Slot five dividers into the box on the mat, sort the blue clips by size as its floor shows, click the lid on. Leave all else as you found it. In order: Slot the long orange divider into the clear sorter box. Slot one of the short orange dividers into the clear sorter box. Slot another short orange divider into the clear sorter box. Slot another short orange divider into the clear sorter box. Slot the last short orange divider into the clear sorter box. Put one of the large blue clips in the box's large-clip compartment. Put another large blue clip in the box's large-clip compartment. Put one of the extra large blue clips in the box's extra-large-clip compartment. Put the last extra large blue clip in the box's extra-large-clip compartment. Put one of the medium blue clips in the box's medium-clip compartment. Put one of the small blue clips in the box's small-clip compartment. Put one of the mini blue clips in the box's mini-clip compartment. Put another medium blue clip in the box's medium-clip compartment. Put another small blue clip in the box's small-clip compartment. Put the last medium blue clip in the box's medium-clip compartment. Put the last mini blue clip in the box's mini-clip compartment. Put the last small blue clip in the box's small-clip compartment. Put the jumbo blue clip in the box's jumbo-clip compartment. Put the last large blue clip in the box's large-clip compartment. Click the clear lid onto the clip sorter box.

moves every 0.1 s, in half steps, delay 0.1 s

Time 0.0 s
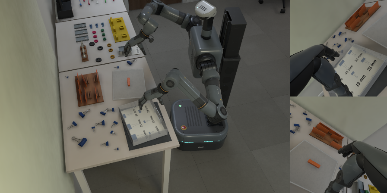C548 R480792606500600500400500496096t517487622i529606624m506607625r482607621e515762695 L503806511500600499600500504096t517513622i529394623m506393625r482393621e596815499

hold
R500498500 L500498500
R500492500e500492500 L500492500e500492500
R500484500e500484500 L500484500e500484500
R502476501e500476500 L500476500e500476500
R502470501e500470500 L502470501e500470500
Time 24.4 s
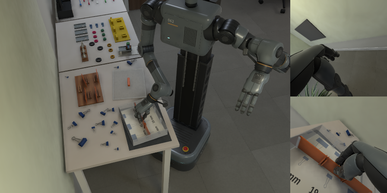C548 R490835507492600497409491459000t517539623i524553625m506552624r486543556e497784608 L599722442500600500553500585096t517513622i529394623m506393625r482393621e662732511

hold
Rt503520492i499488495m500491495
R500502500502500501500t501507498i500496499m500497499
Rt500499500i500501500m500501500
Rt500499500i500501500m500501500
Rt500498500i500502500m500502500
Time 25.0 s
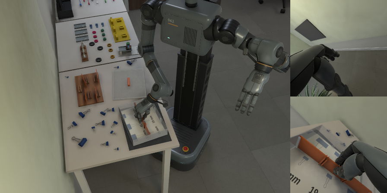C548 R490835507492600497409491459000t517538623i524554626m506554625r486543556e497784607 L599722442500600500553500585096t517513622i529394623m506393625r482393621e662732511

Rt500498500i500502500m500502500
Rt500495500i501507500m500507500r500499502
Rt500493500i501510500m500507500r500499505
Rt500495500i501506499m500506500r500499505
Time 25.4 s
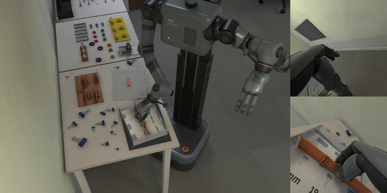C548 R490835507492600497409491459008t517534623i525558625m506558624r486542557e497784607 L599722442500600500553500585096t517513622i529394623m506393625r482393621e662732511

Rt500498500r500499505
R500498500r500499505
R500484500r500499505
R500468500
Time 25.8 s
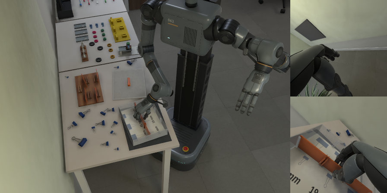C548 R490835507492600497409491459015t516531623i525563624m506562625r487541564e497784607 L599722442500600500553500585096t517513622i529394623m506393625r482393621e662732511

R499450502e495498502
R494442504e492498503
R471446520501500498500e485496519
R444458541501502498500e477494540
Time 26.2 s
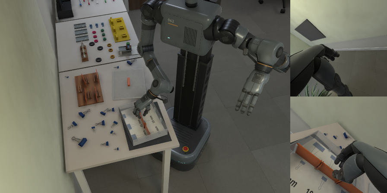C548 R489824508492600497409492458015t516531623i525563624m506562625r487541566e495783609 L599722442500600500553500585096t517513622i529394623m506393625r482393621e662732511

R421476558501504498500e471488559
R406490567501506498500e469480569
R399498573502506496500e467474573
R396500574502506496500e469470574
